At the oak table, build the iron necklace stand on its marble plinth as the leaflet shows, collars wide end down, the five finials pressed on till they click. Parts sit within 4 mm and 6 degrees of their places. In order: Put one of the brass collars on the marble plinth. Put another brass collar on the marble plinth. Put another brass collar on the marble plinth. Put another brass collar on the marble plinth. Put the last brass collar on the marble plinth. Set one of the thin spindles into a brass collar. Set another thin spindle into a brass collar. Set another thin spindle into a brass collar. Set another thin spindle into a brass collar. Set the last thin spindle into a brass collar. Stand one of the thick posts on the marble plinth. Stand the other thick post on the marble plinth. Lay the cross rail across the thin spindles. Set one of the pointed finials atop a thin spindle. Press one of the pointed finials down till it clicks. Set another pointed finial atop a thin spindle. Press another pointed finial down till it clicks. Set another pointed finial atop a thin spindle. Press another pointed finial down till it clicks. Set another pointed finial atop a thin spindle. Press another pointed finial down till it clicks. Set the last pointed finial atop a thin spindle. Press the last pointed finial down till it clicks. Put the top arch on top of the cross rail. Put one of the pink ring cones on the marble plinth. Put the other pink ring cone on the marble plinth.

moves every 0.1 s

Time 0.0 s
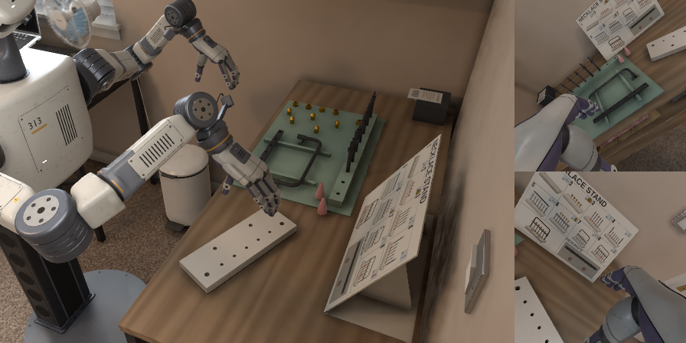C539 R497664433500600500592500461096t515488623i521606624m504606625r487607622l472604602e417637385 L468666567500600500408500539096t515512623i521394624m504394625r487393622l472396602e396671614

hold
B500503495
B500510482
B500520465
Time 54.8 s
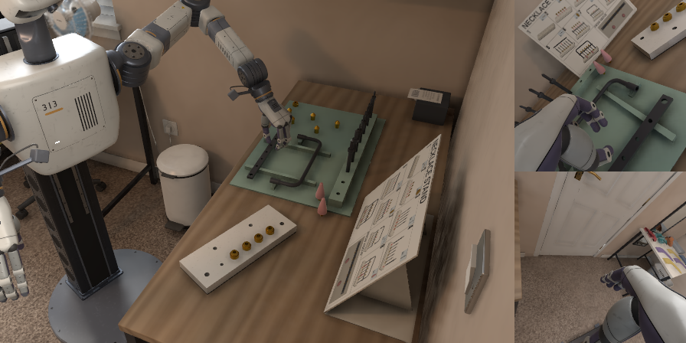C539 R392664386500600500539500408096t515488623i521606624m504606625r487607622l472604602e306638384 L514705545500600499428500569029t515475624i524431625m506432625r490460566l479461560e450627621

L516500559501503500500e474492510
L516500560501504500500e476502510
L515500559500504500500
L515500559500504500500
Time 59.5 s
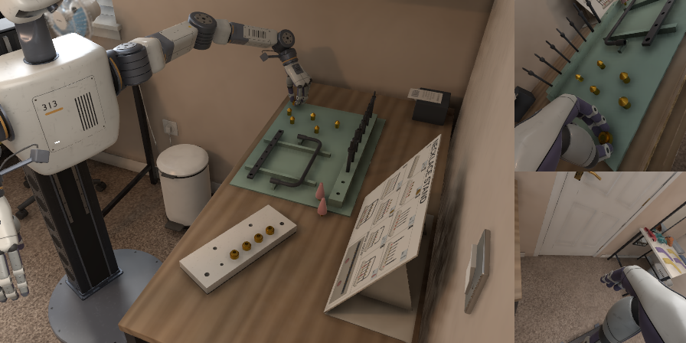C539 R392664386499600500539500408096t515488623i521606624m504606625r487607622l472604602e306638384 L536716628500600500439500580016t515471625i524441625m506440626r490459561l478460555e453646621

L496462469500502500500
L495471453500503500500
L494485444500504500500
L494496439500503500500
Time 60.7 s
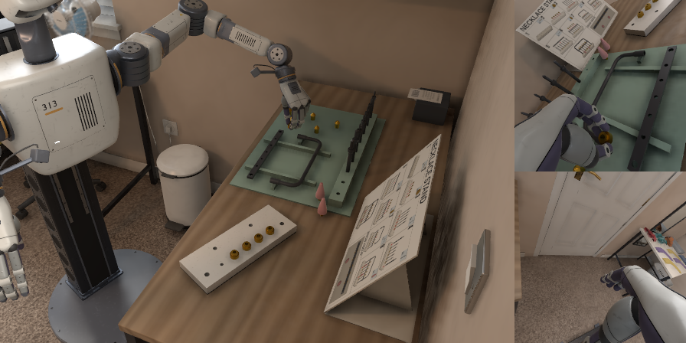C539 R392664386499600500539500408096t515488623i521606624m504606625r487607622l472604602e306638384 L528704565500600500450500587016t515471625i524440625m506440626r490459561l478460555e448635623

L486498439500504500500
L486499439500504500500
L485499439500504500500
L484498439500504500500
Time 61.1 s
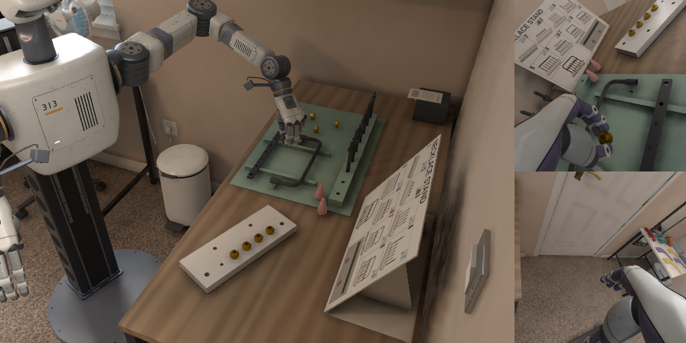C539 R392664386499600500539500408096t515488623i521606624m504606625r487607622l472604602e306638384 L522703542500600500455500589016t515471625i524440625m506440626r490459561l478460555e456635619

L483498439499504500500
L483498439499504500500
L482499440499504500500
L481498441500503500500
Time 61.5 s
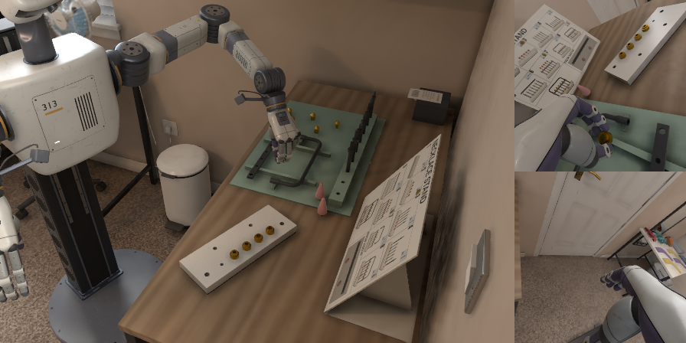C539 R392664386499600500539500408096t515488623i521606624m504606625r487607622l472604602e306638384 L516703519500600500460500592016t515471625i524440625m506440626r490459561l478460555e468638611

L480498441500503500500
L479498441500504500500
L478499441500504500500
L478498441499504500500
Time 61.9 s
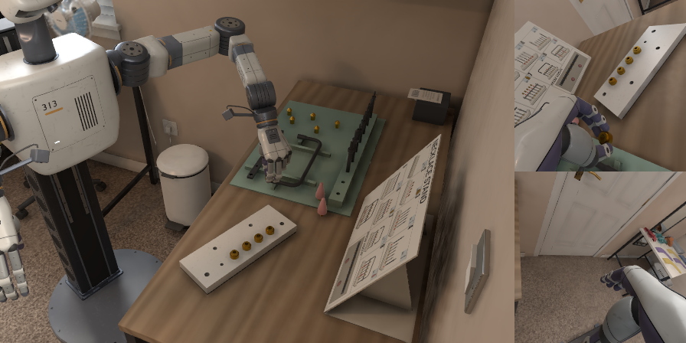C539 R392664386499600500539500408096t515488623i521606624m504606625r487607622l472604602e306638384 L508702496500600500464500593016t515471625i524440625m506440626r490459561l478460555e480644598

L478498442499504499500e529511456
L477498442500504499500e528509451
L476498443500504500500
L474498442500504500500
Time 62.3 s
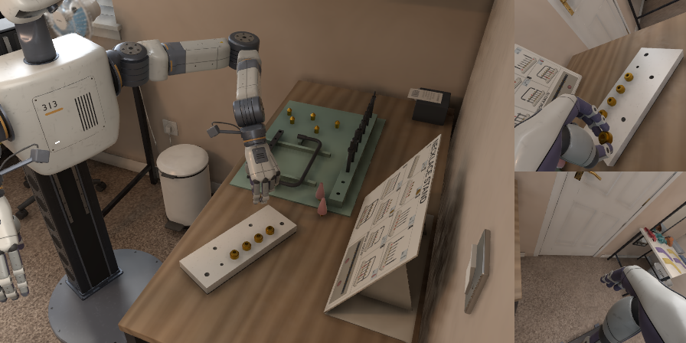C539 R392664386499600500539500408096t515488623i521606624m504606625r487607622l472604602e306638384 L499702474500600500469500595016t515471625i524440625m506440626r490459561l478460555e491648580

L474499443500503500500
L473498444500503500500
L473499444499504500500e510507441
L472500444499504500500e507504442
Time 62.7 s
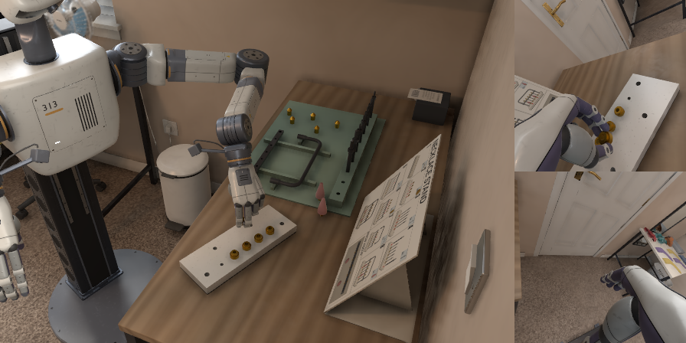C539 R392664386499600500539500408096t515488623i521606624m504606625r487607622l472604602e306638384 L489701452500600500474500596016t515471625i524440625m506440626r490459561l478460555e497652558

L473504446500504500500
L477516456500503500500
L482527466
L490531482
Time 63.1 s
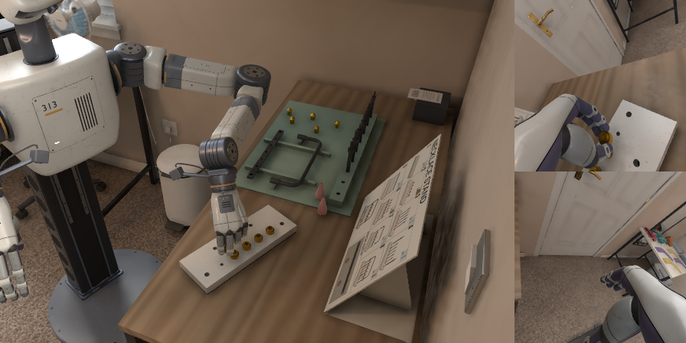C539 R392664386499600500539500408096t515488623i521606624m504606625r487607622l472604602e306638384 L480706434500600500478500597016t515471625i524440625m506440626r490459561l478460555e497656539

L496525492499501499500
L499514499
hold
hold
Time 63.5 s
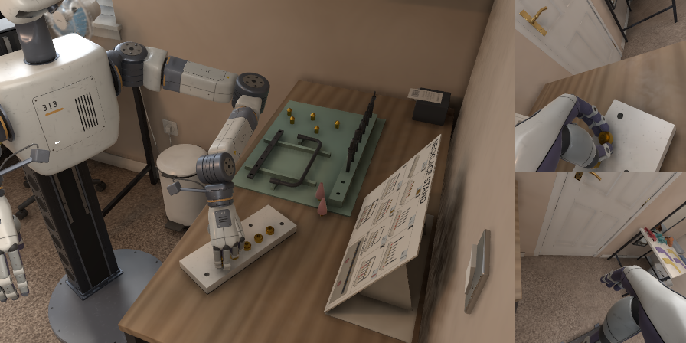C539 R392664386500600500539500408096t515488623i521606624m504606625r487607622l472604602e306638384 L479713432500600500479501598016t515471625i524440625m506440626r490459561l478460555e496659536

hold
L501501500
L502503499
hold
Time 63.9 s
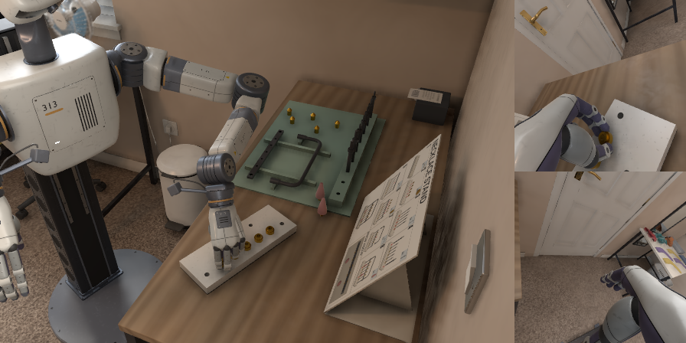C539 R392664386500600500539500408096t515488623i521606624m504606625r487607622l472604602e306638384 L479714432500600499479501598016t515471625i524440625m506440626r490459561l478460555e496660536

L500503499
hold
Lt501495499m500503499
Lt501498500i500501500m500501500
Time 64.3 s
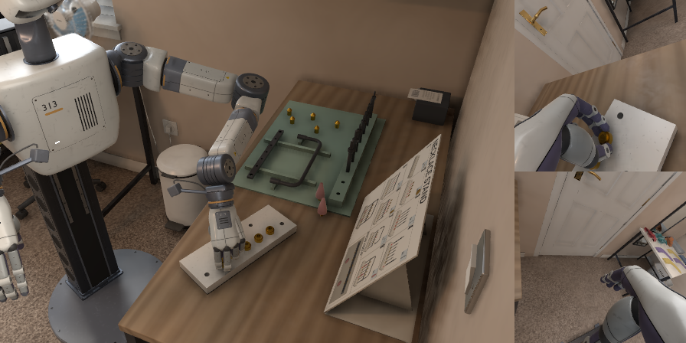C539 R392664386500600500539500408096t515488623i521606624m504606625r487607622l472604602e306638384 L479714432500600499479501598016t514471625i524440625m506440626r490459561l478460555e496660536

Lt500501500i500499500m500499500
Lt500503500i500497500m500497500
Lt500506500i500495500m500495500
Lt501507499i500491499m500492499r500500502l500500502
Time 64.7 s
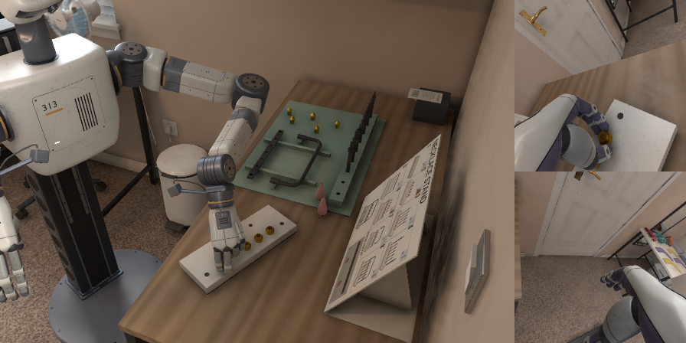C539 R392664386500600500539500408096t515488623i521606624m504606625r487607622l472604602e306638384 L479714432500600499479501598022t514473625i524436626m506435626r490459561l478460555e496660536

Li500494499m500494499r500501503
Li500497500m500497499
L500499501t501500500m500501500r500501504l501501503
L501490501t500494500i500501500m500503500r500500501l501501502
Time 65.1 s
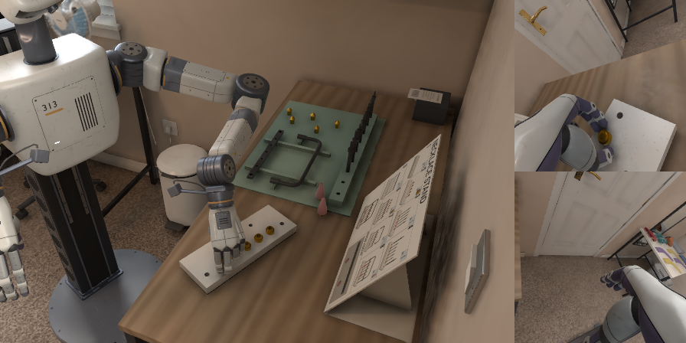C539 R392664386500600500539500408096t515488623i521606624m504606625r487607622l472604602e306638384 L479714432500600500479500598030t515476624i524432625m506432625r490460565l479460558e496660536

L503479504500498500500r500500499l501500500
L512471515500495500500r500500497l500500498
L522472530500491500500t500499500i500502500m500501500r500500501l500500501
L531479542500488499500t500498500i500501500m500502500r500500501l500501501e503485542
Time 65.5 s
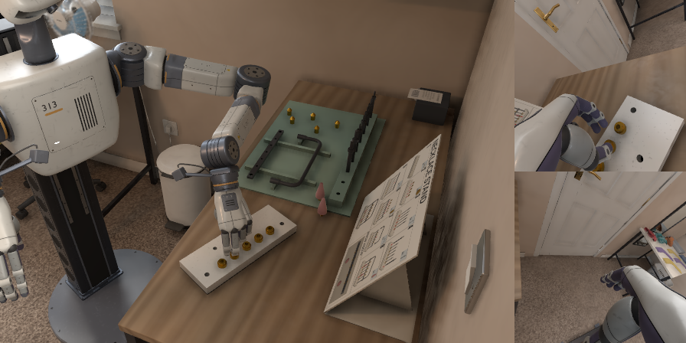C539 R392664386500600500539500408096t515488623i521606624m504606625r487607622l472604602e306638384 L484704439501600499471501596022t515471624i524433625m506434625r490460564l479461558e497656542

L534486548499486499500t500501500i500502500m500501500r500500503l500500502e500487549
L535491549499485499500t500497500i499500500m500501500r499500500e497490550
L536491550500484499500t500501500i500501500m500499500r500500501e495489550
L536491550500485499500
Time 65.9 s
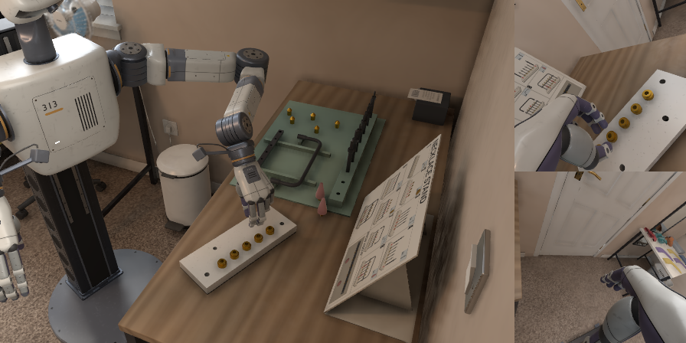C539 R392664386500600500539500408096t515488623i521606624m504606625r487607622l472604602e306638384 L498700458503600499452502588021t515470624i523434625m506435625r490460566l478461559e496652561

L536491549500485499500
L536492549500485499500
L536492549500485498500
L536491549500485498500
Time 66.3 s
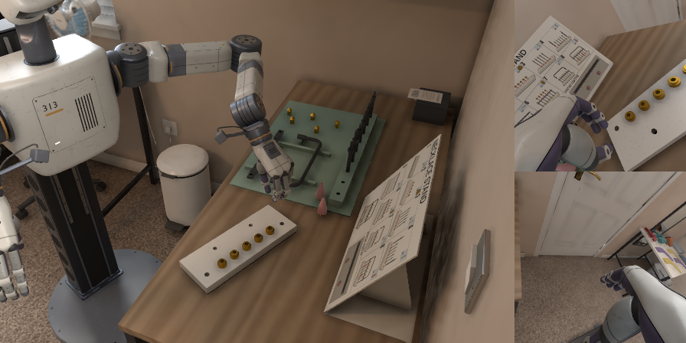C539 R392664386500600500539500408096t515488623i521606624m504606625r487607622l472604602e306638384 L512697477505600499436504577022t515471624i524435625m506434625r490460566l478461559e492648578

L536491550499485498500
L536491549499485499500
L536491550500485499500
L536491549500485499500
